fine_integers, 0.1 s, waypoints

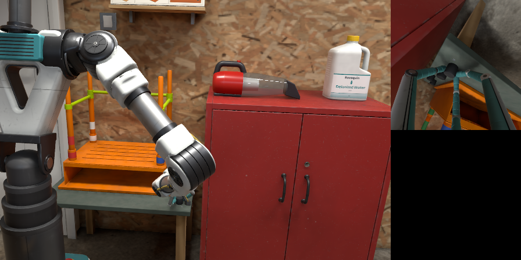R 452 -371 471, 69 10 -72, -15 99 0, 16, tips 0 -35 200, 3 3 197, -3 3 198. Base. Camera -821 -520 1154, 96 6 -28, 7 -100 3
45202,-37150,47090,-1719,23664,745,1612,0,-3471,20015,292,278,19723,-330,326,19761,0,0,0

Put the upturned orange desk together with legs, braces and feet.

45195,-37112,47139,-1879,23675,754,2200,0,-1757,19673,-1004,-1478,18756,968,-1520,18784,-1,31,0
